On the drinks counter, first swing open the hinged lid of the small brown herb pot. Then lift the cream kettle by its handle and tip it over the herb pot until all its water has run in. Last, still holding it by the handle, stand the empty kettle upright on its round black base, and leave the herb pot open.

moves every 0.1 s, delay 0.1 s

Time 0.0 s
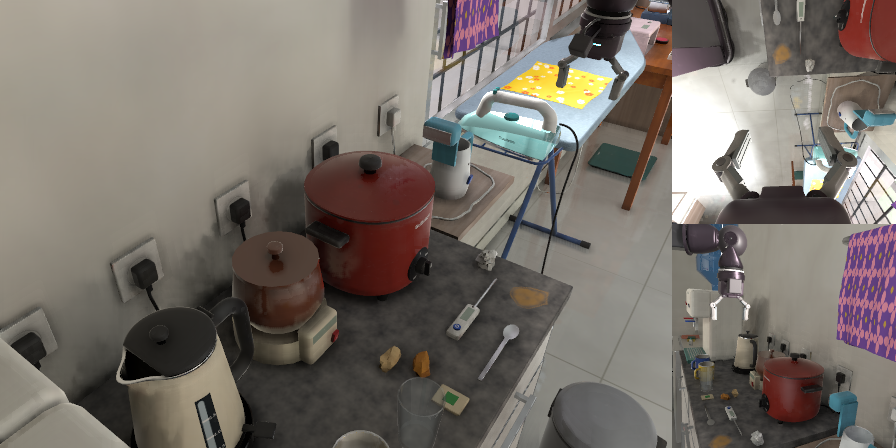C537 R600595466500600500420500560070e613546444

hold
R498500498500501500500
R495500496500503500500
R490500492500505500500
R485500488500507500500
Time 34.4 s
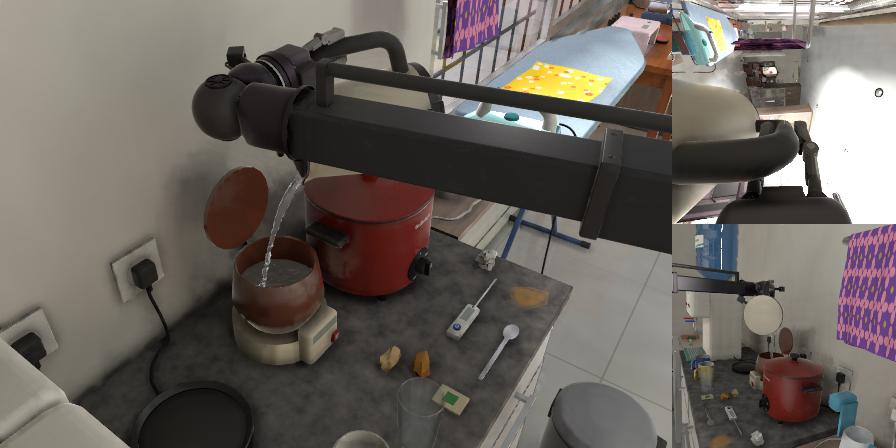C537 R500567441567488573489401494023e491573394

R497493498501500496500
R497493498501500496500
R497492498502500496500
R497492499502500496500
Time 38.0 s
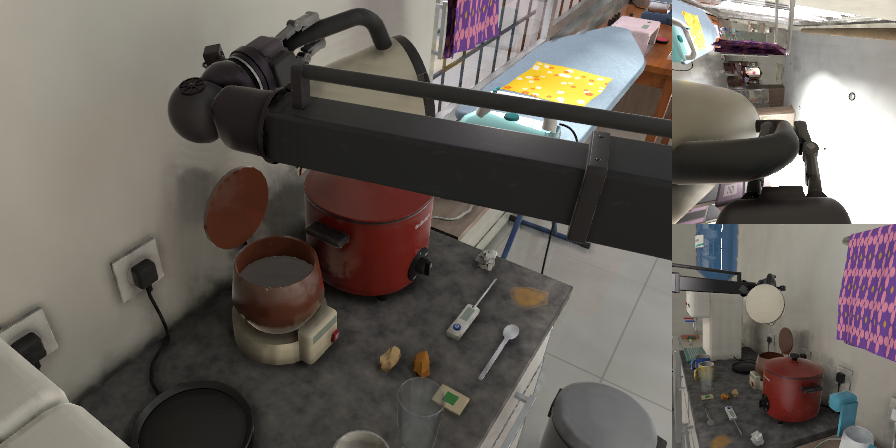C537 R494563440565480573480402492023e486573393

R526515506497501510500
R529518507497501512500
R529521506496501514500
R524521499496501515500
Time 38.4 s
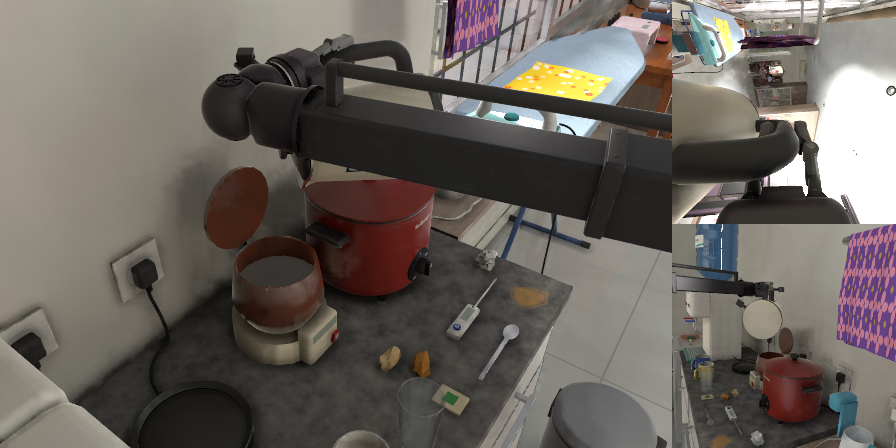C537 R506573443568499573502400497023e496573396

R518521492496501515500
R515521487495502515500
R515520486496504514500
R517520487497505514500
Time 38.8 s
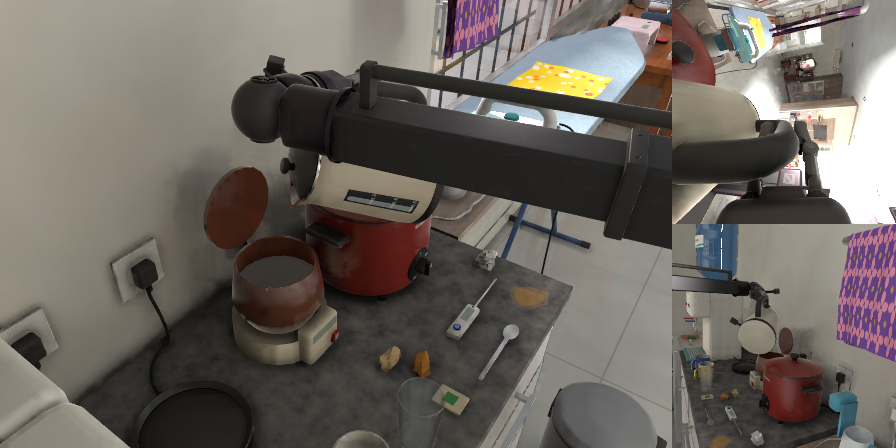C537 R514584438568522570527404504023e504573393

R518520487497504515500
R516519482496501515500
R513518475496498515500
R509518470496495514500
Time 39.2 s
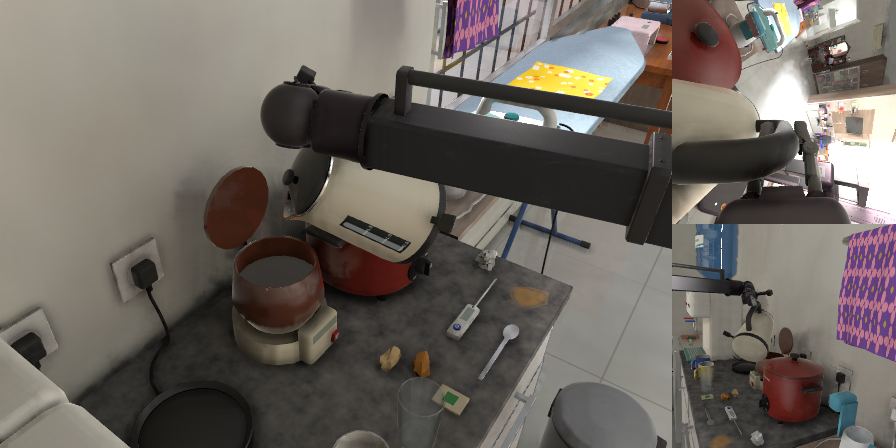C537 R521593431561542567550414509023e514573387

R505517468496492514500
R501517469495491514500
R499516472494491514500
R494515475494491514500
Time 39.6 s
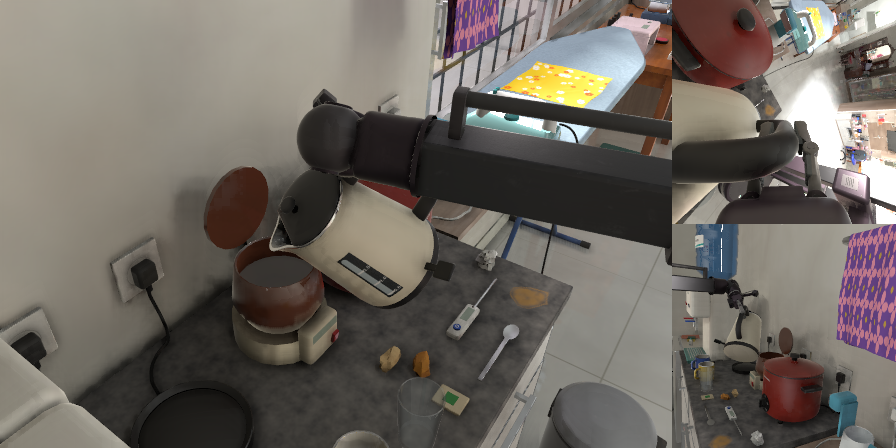C537 R521601418542558570565427522023e525573373

R490515478494491515500
R486514481493491515500
R483512483493491514500
R478511485492491513500
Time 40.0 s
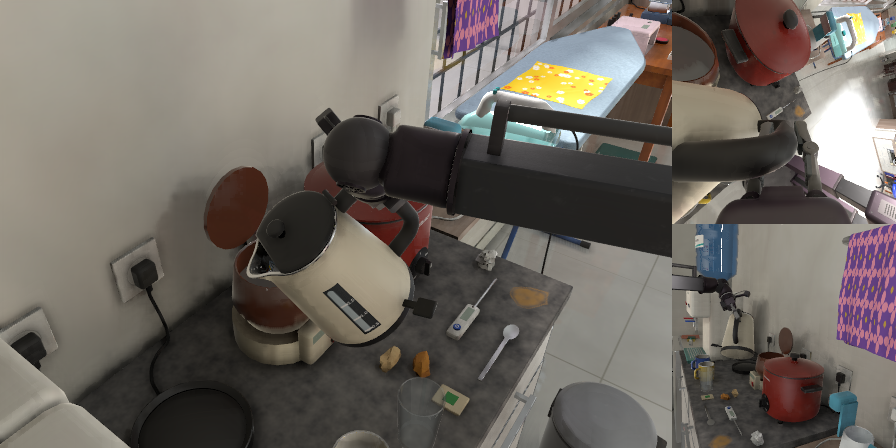C537 R515607409518572568574445539023e531572367

R473511487491490513500
R468509489491490513500
R464507491491490513500
R459506492490490512500
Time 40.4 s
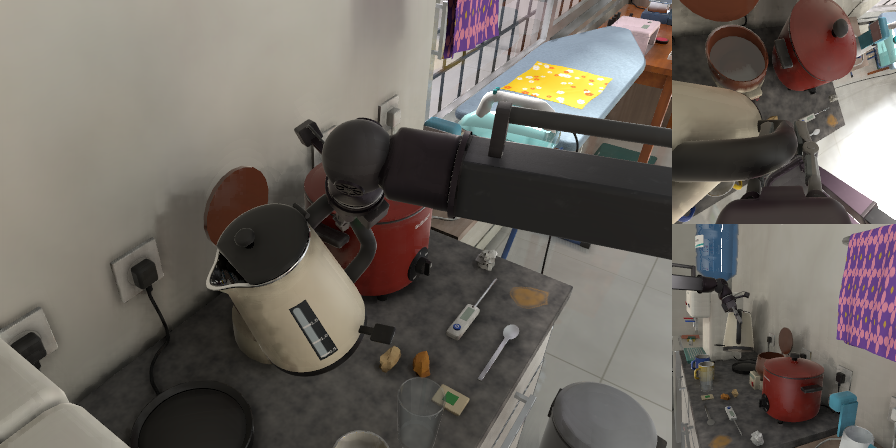C537 R501611405494581558575465556023e528572367

R456506494490490511500
R454504496491491511500
R455502498491492510500
R458501499492492508500
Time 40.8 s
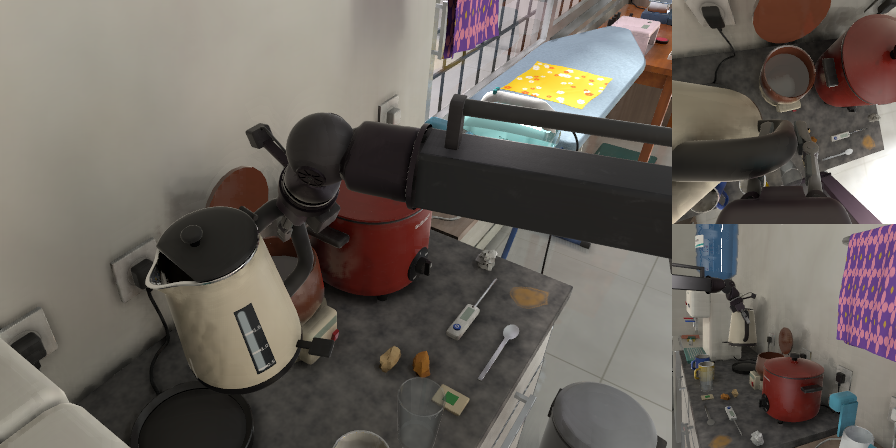C537 R481614403475586545570483570023e517572371

R463500500493493506500
R469500500494495505500
R476499500495496504500
R484499499496497504500e493503508
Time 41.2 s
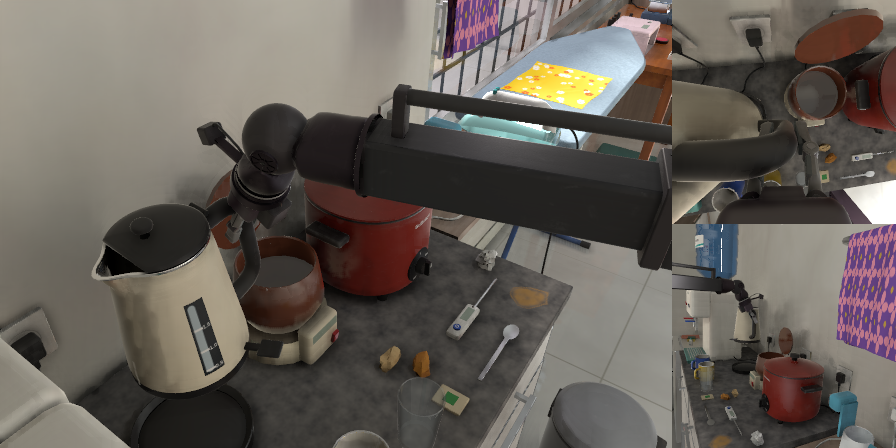C537 R467614403467587537564491576023e507571375

R491499499e498504506
R497499499e502503505
R500499499497500503500e504503504
R501499499496500504500
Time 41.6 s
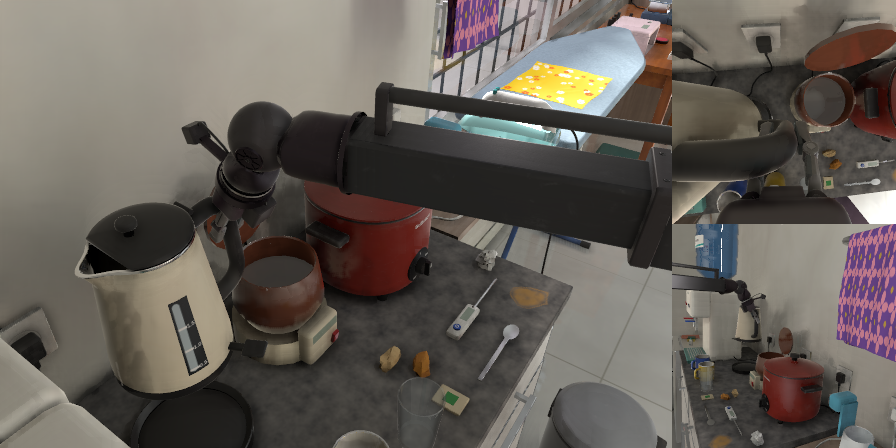C537 R464614403465587536563494577023e505572376

hold
R501499499497500503500
hold
hold
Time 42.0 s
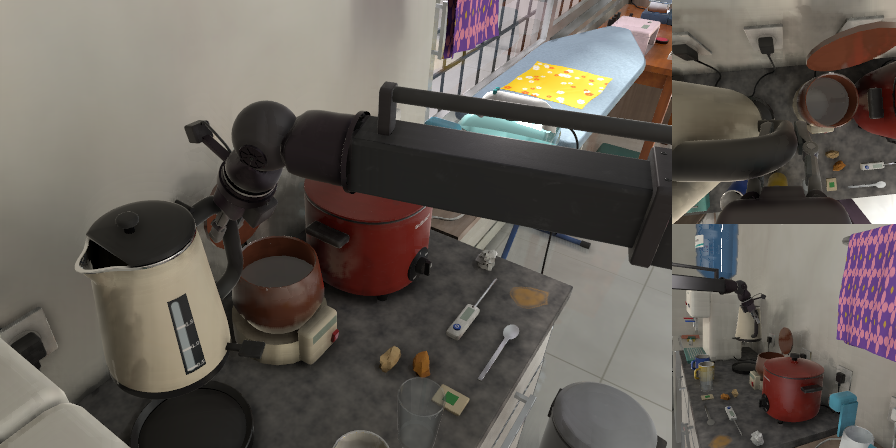C537 R464614403463586534563496577023e506572377

R502499499497500502500
hold
hold
R503498500
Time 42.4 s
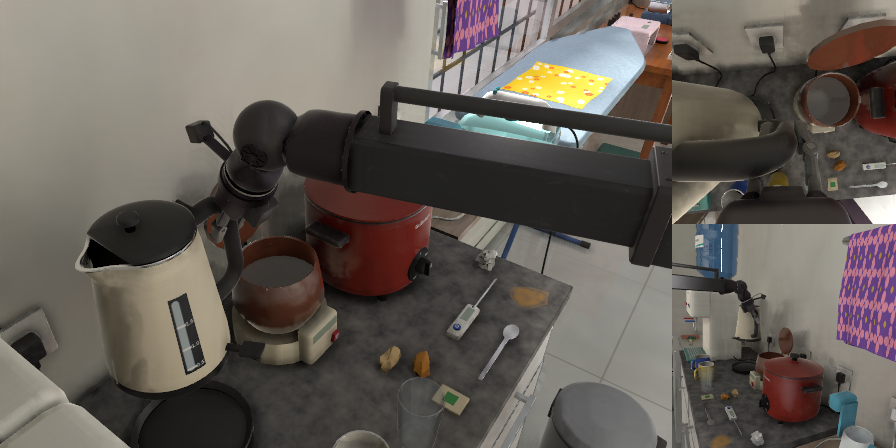C537 R464614403463587534563497577023e506572377

R504498500
R504499500
R502499500498500503500
hold
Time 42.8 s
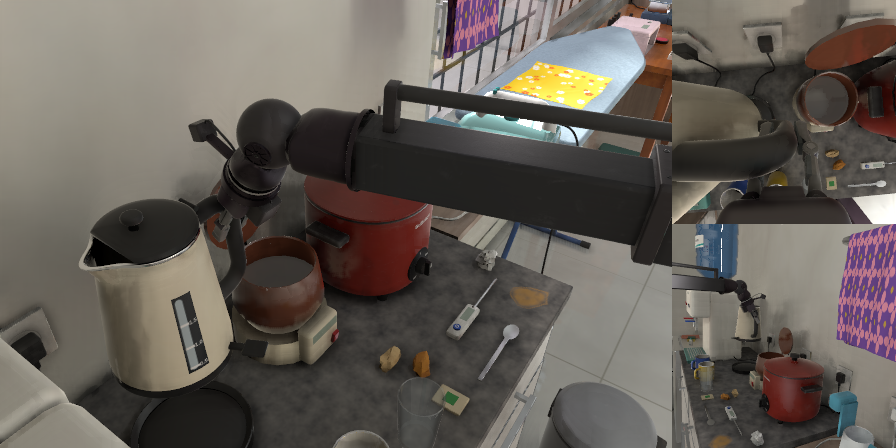C537 R465614404463586534563497577023e507572377

hold
R501499499
hold
hold
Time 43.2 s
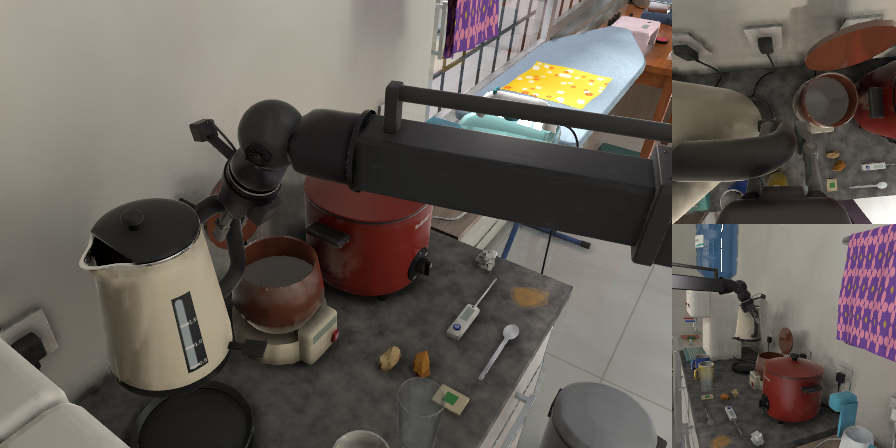C537 R465614404463586534563497577023e507572377

R501501499e501504499
R501506499e501509499
R501512499e501515499
R501517499e501518500
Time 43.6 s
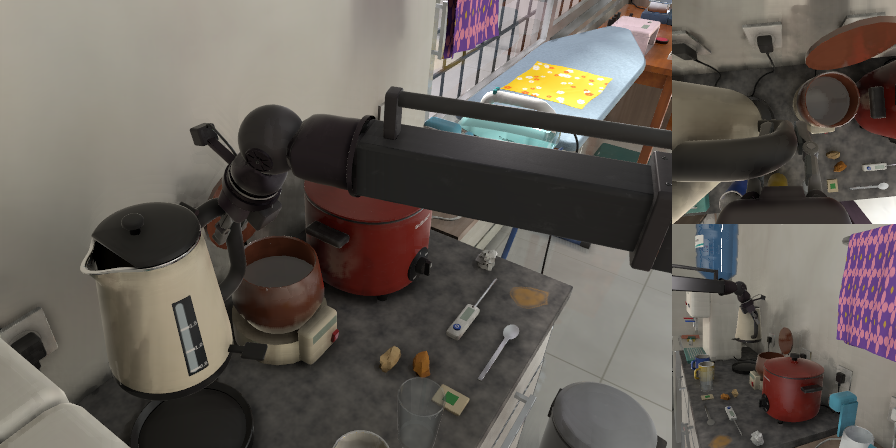C537 R465617404463586534563497577023e507575377

R501522499e500520501
R501525499e499521502
R502525499e500522502
R502524499e500521501
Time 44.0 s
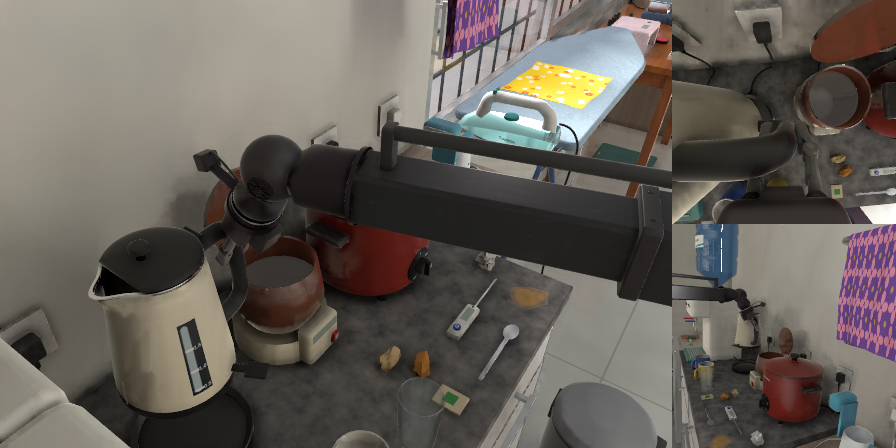C537 R465627403463587534563497577023e507585377

R501525499e500521501
R501524499e500521501
R501523499e501521501
R501524499e501521501
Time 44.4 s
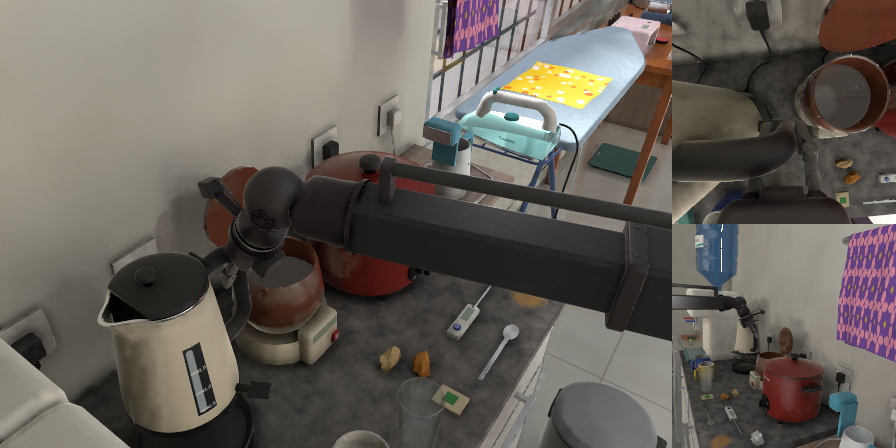C537 R465637403463587534563497577023e507595377

R501523499e500521501
R501524500e501521501
R502525500e500521502
R502524499e500521501
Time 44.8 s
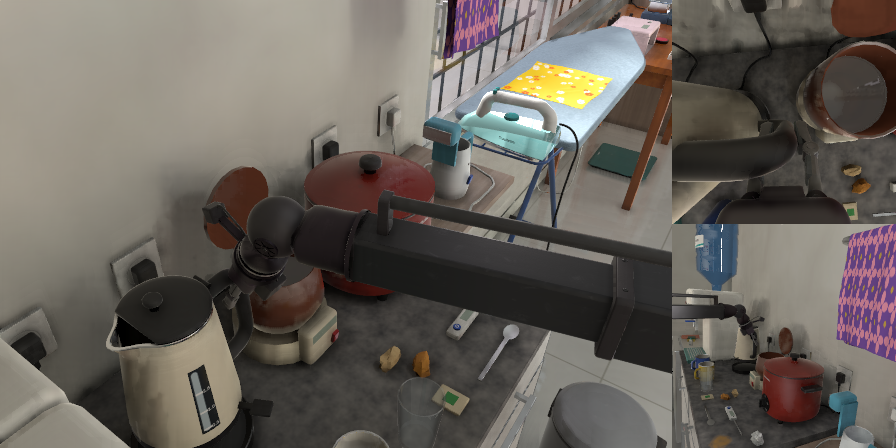C537 R465647404464587534563497577023e507604377

R501524499e500521501
R501523499e500521501
R501519499e502521500
R501513499e503517499
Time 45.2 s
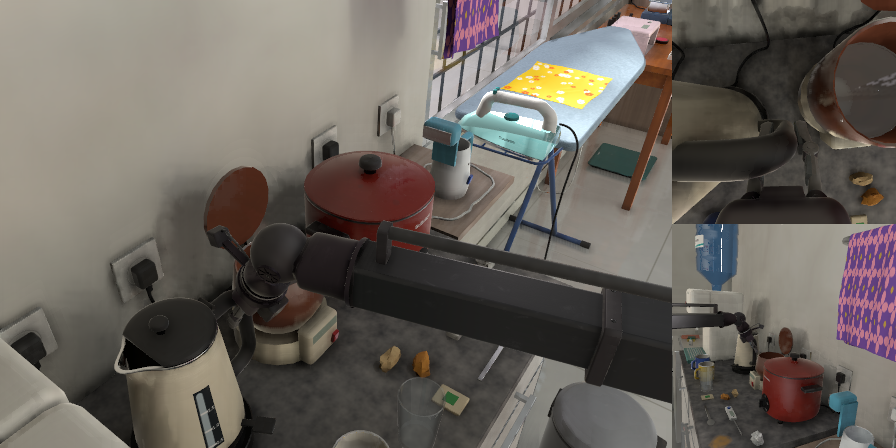C537 R465657403463586534563497577023e507614377

R501506499e500509501
Re500503501
hold
hold
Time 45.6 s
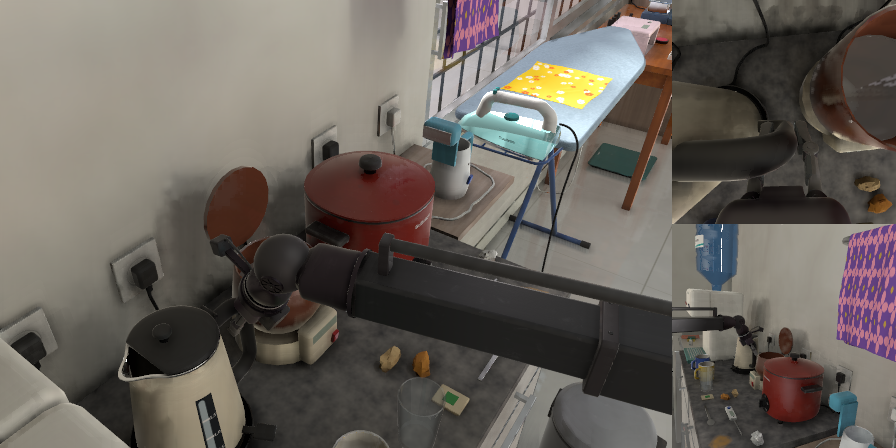C537 R465658403462586533563498577023e507616377

R501499500498500501517
R500501500500500500500
hold
R500501500500499500500
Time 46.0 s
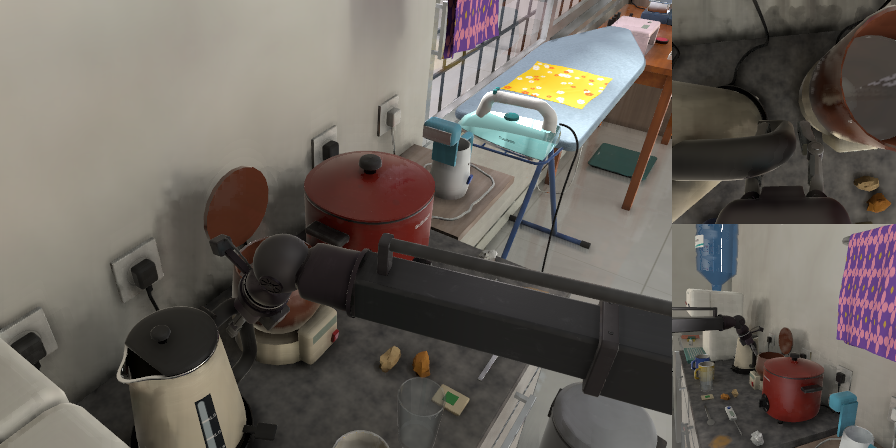C537 R465659403463586534564497577040e507617377

hold
R502499499
R504500497
R507500494
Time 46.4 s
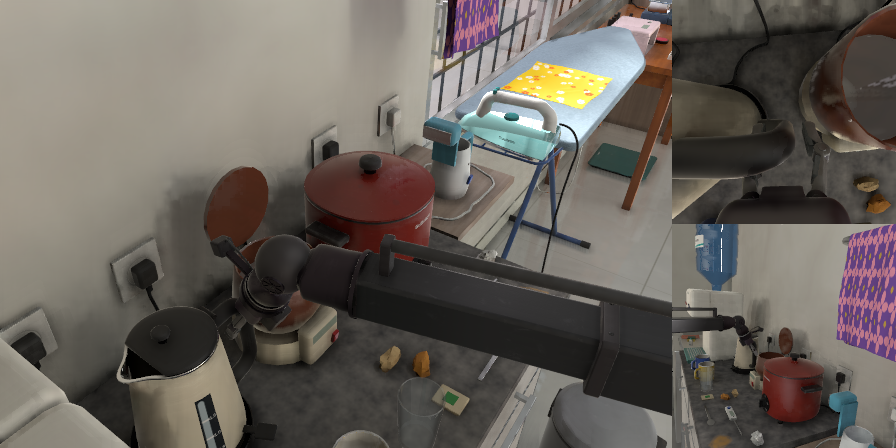C537 R466659403462586533563497578040e508617377

R511500491
R514498489501500501500
R516497487502500503500
R519493485505500505500
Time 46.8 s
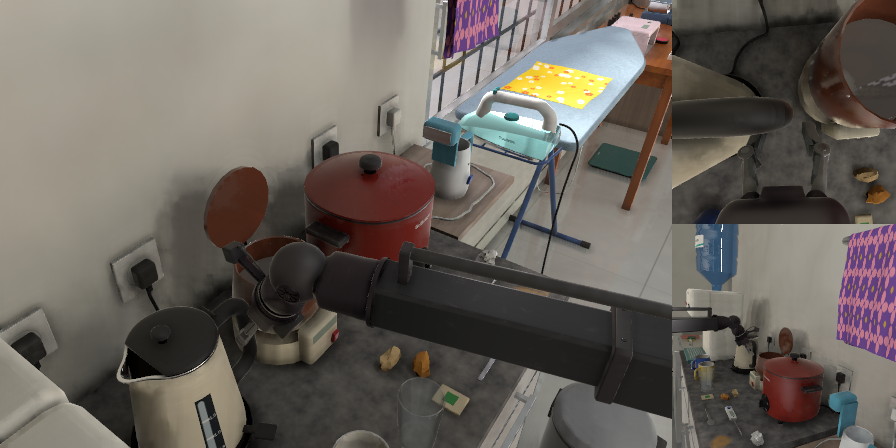C537 R472658398460585535563498578040e515617372

R521489483508501508500
R521486483509500510500
R521484484509500511500
R517486487508500509500
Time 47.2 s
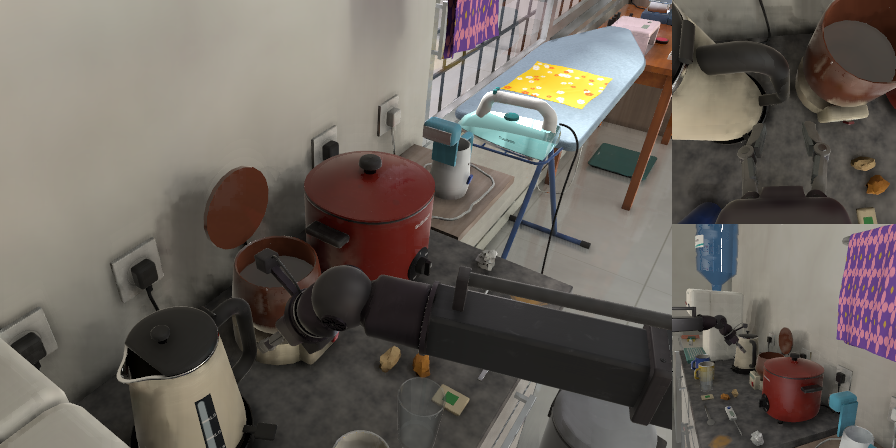C537 R481652391449573545564497577040e530617360

R512490491506500506500
R506494495503500503500
hold
hold
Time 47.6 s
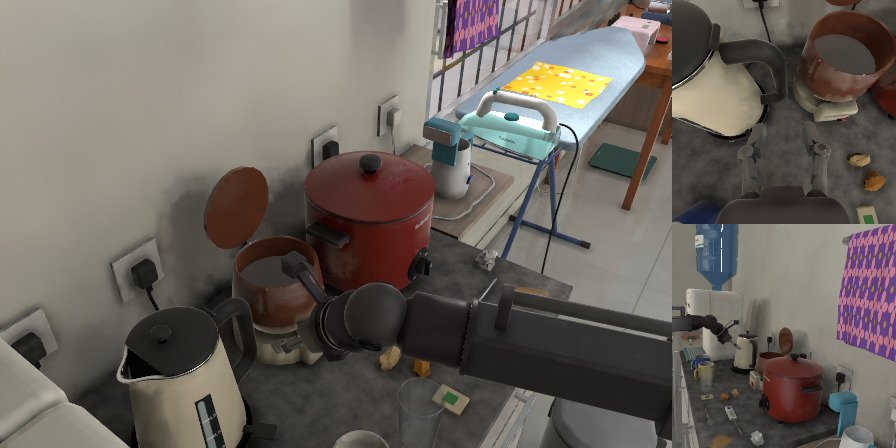C537 R485650388445568549564496577040e536617356

R499500500500500500500
hold
hold
hold
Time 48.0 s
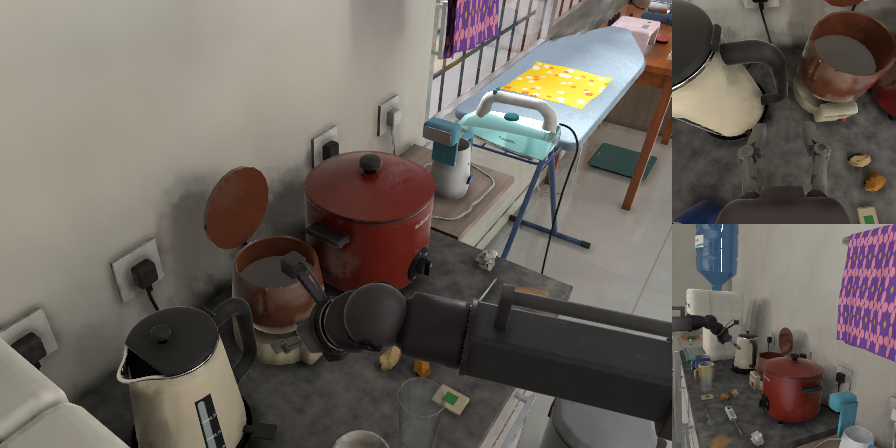C537 R485650388445568549564496577040e535617356

hold
hold
hold
hold
